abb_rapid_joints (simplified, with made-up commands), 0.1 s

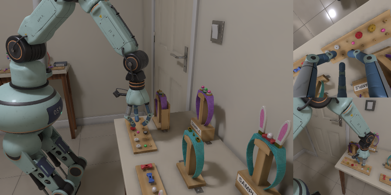R joints 17 38 97 4 37 -68, 491 -151 95, 1 0 -100, 67 74 1, 33, tips 0 -25 146, 22 12 147, -21 12 147. Torso joints 279. Base. Camera 596 -917 526, -8 92 -39, 100 9 -1
MoveAbsJ [16.6,38.5,96.7,4.2,37.1,-67.7], v10, fine, tool0;
g_MoveTo 32.9;
Set_thumb [0.0,-24.7,146.2];
Set_index [21.6,11.8,146.6];
Set_middle [-20.8,12.0,146.9];
Set_torso [278.8];
Set_base [0.0,0.0,0.0];

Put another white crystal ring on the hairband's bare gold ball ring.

MoveAbsJ [18.4,41.5,96.9,4.5,33.9,-69.9], v300, fine, tool0;
Set_thumb [0.0,-23.9,146.2];
Set_index [21.5,11.5,146.6];
Set_middle [-20.7,11.8,146.9];
